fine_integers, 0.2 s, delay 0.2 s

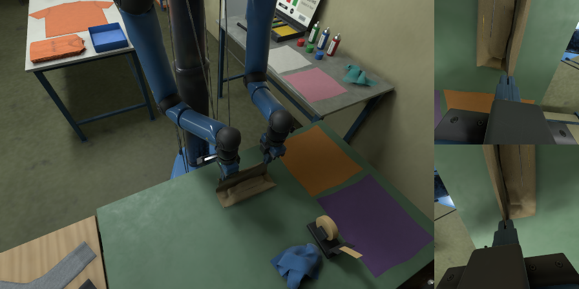R 451 -86 266, -2 0 -100, 100 1 -2, 2. L 450 104 263, -2 0 -100, -100 -1 2, 2. Base. Camera 834 -309 1007, -56 27 -78, 42 91 2
45101,-8632,26593,-22065,-22185,143,208,45038,10393,26312,22194,-22033,-176,174,0,0,0

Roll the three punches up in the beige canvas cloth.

49328,-8703,26293,-21882,-21997,633,479,49054,10476,25996,21999,-21846,-650,0,4,-10,-1
